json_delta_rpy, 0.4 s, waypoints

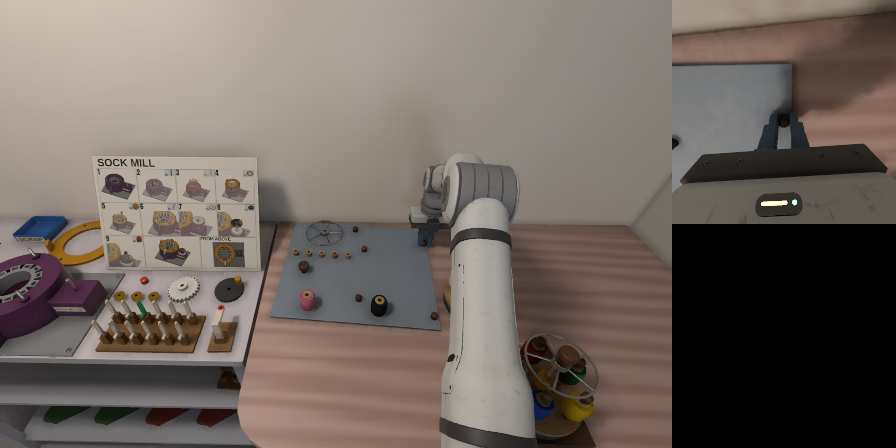R 740 -98 22, 0 0 -100, 1 -100 0, 16. Base. Camera 8 152 721, 76 2 -65, 3 -100 0

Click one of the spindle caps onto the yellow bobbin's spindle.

{"arm": {"position": {"x": -20.1, "y": -11.0, "z": 66.8}, "rotation": {"roll": 0.0, "pitch": -0.1, "yaw": 0.0}, "grip": 0.08}}
